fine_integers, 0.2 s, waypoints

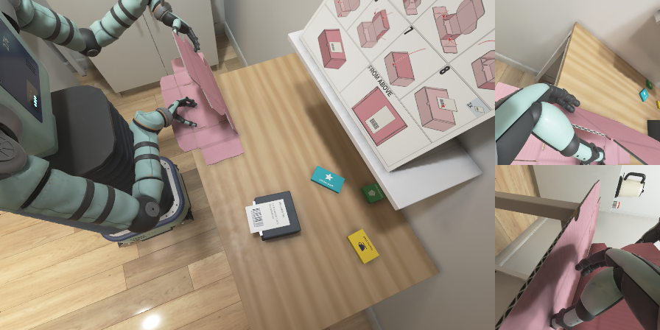R 423 17 754, 76 -16 -63, 25 97 6, 71, tips 12 -2 104, 18 81 105, 3 81 105. L 485 186 907, -5 -98 -21, -73 -11 67, 67, tips 12 1 104, 18 -79 106, 3 -78 105. Base. Camera 418 -537 1506, 15 36 -92, 93 -36 1
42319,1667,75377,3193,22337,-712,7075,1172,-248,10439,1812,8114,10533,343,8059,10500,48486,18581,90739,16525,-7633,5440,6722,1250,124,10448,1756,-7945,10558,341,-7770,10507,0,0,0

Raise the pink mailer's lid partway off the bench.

42302,1606,74687,3181,22514,-801,5575,2807,234,10453,2577,7888,10517,349,8068,10502,55992,21861,90757,16469,-6876,5907,5539,1300,-1031,10548,1756,-7297,10607,342,-7371,10507,29,65,0
